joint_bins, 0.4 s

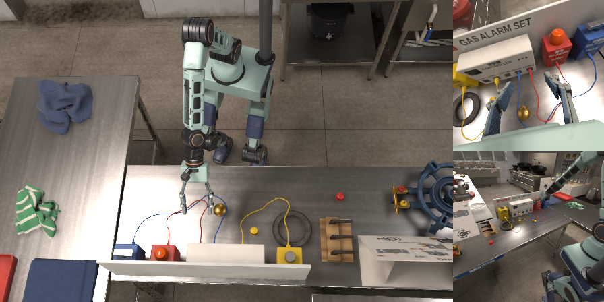R joints 4 26 12 109 44 5 126, 667 100 199, 65 20 -74, 29 -96 0, 80. Torso joints 342. Base. Camera 1092 478 1758, -39 -20 -90, -32 94 -7

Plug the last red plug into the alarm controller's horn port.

done
